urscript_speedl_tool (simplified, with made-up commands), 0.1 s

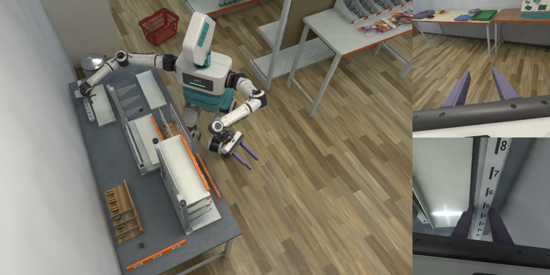R -882 1630 1378, -38 86 33, -88 -21 -43, 38. L 222 1305 690, 72 47 -51, -58 0 -82, 54. Base. Camera 1709, -1 84 54, 100 1 0

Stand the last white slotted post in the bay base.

right: speedl(in_tool([-0.008, -0.007, -0.012, 0.00, 0.00, 0.00]), a=5)
right: rq_move(255)
left: speedl(in_tool([0.000, 0.000, 0.000, 0.00, 0.00, 0.00]), a=5)
left: rq_move(148)
set_base([0.000, 0.000, 0.00])
